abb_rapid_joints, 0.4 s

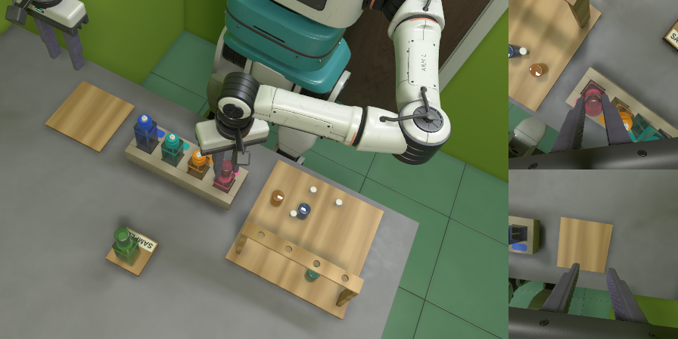R joints 91 64 -80 107 -86 101 -140, 433 -324 188, 0 0 -100, 6 -100 0, 47. L joints 90 26 -92 101 -91 88 -57, 436 75 113, 0 0 -100, 74 -67 0, 27. Torso joints 380. Base. Camera 869 256 1008, -46 -13 -88, -49 86 13
T_ROB_R: MoveAbsJ [91.0,63.8,-79.7,106.5,-86.3,100.7,-140.5], vmax, fine, tool0;
T_ROB_R: g_MoveTo 46.8;
T_ROB_L: MoveAbsJ [89.6,26.0,-91.8,100.9,-90.9,88.0,-57.3], vmax, fine, tool0;
T_ROB_L: g_MoveTo 27.0;
Set_torso [379.6];
Set_base [0.0,0.0,0.0];

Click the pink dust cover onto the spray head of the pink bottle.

T_ROB_R: MoveAbsJ [90.9,63.8,-79.7,106.4,-86.3,100.7,-140.5], vmax, fine, tool0;
T_ROB_L: MoveAbsJ [89.0,26.0,-92.2,100.7,-91.6,87.5,-57.4], vmax, fine, tool0;
T_ROB_L: g_MoveTo 18.3;
Set_base [-0.1,0.0,0.0];
